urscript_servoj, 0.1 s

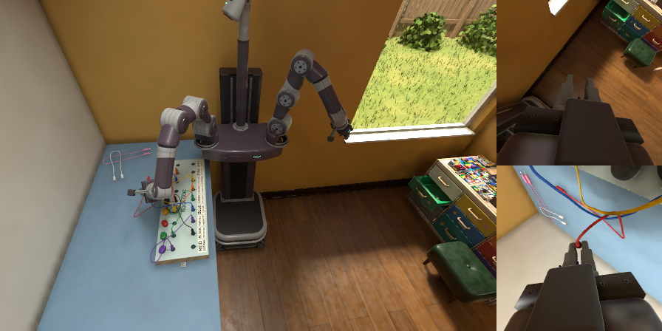R joints 23 29 36 83 127 -66 80, 316 -477 145, -53 -57 -63, 67 17 -72, 11. L joints 62 6 -6 141 114 -35 -66, 113 530 281, -30 55 -78, 87 50 1, 25. Torso joints 665. Base. Camera 1066 -114 1043, -70 11 -70, 10 99 5
servoj([0.4082, 0.5147, 0.6289, 1.4563, 2.2146, -1.1516, 1.3921]) # right
rq_move(224) # right
servoj([1.0741, 0.1122, -0.1110, 2.4618, 1.9819, -0.6098, -1.1522]) # left
rq_move(188) # left
set_torso([0.665])
set_base([0.000, 0.000, 0.0000])

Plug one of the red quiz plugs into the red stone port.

servoj([0.3494, 0.4879, 0.6281, 1.5038, 2.1078, -1.0718, 1.2012]) # right
rq_move(254) # right
servoj([1.0745, 0.1124, -0.1111, 2.4617, 1.9828, -0.6094, -1.1533]) # left
set_base([0.000, 0.000, -0.0001])
